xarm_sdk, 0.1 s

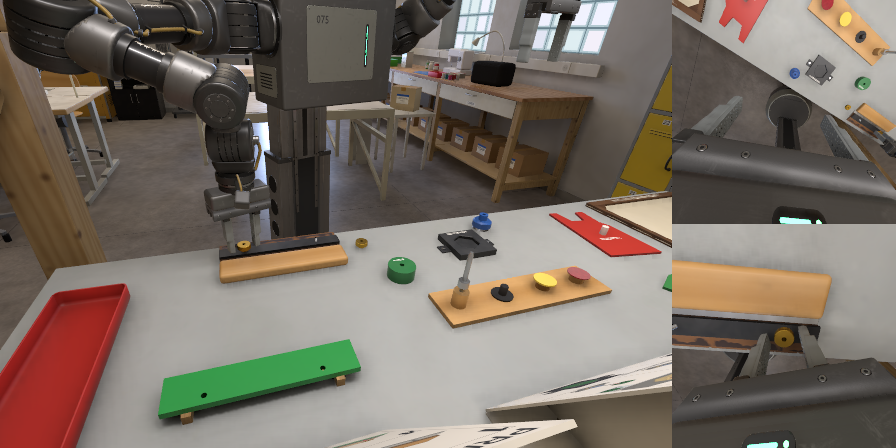R 350 -394 39, 0 0 -100, -2 -100 0, 41. L 545 185 385, 0 0 -100, 0 -100 0, 110. Camera 930 -590 414, -70 52 -49, 58 81 3
right.set_servo_cartesian([350.0, -394.0, 39.0, -179.9, 0.3, -1.2])
right.set_gripper_position(313)
left.set_servo_cartesian([545.4, 184.8, 385.3, -180.0, 0.0, 0.0])
left.set_gripper_position(850)

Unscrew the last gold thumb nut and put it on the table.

right.set_servo_cartesian([350.1, -394.2, 38.8, -179.8, -0.2, -1.2])
right.set_gripper_position(4)
left.set_servo_cartesian([545.6, 184.8, 385.1, -180.0, 0.0, 0.1])
